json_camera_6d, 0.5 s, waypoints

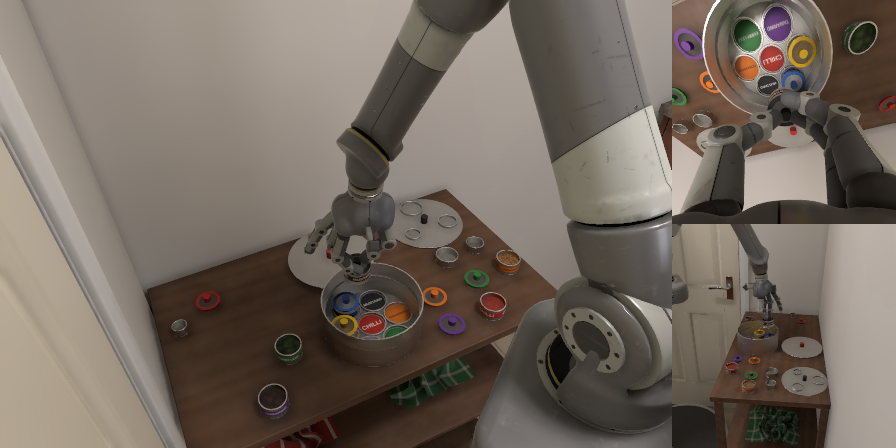R 45 62 1010, -3 67 74, -100 5 -8, 10, tips 0 -14 174, 30 4 174, 0 19 179, -30 94 177. Base. Camera 870, -4 -76 -64
{"arm": {"position": [0.045, 0.062, 1.010], "rotation": [0.088, 0.741, -0.666, -0.996, 0.046, -0.080], "gripper": 0.010, "thumb": [0.000, -0.014, 0.174], "index": [0.030, 0.004, 0.174], "middle": [0.000, 0.019, 0.179], "ring": [-0.030, 0.094, 0.177]}, "base": [0.000, 0.000, 0.000]}

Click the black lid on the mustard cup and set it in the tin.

{"arm": {"position": [0.077, 0.057, 1.030], "rotation": [-0.110, 0.751, -0.650, -0.994, -0.077, 0.080], "gripper": 0.000, "thumb": [0.000, -0.003, 0.170], "index": [0.030, 0.005, 0.173], "middle": [0.000, 0.004, 0.174], "ring": [-0.030, 0.094, 0.177]}, "base": [0.000, 0.000, 0.000]}
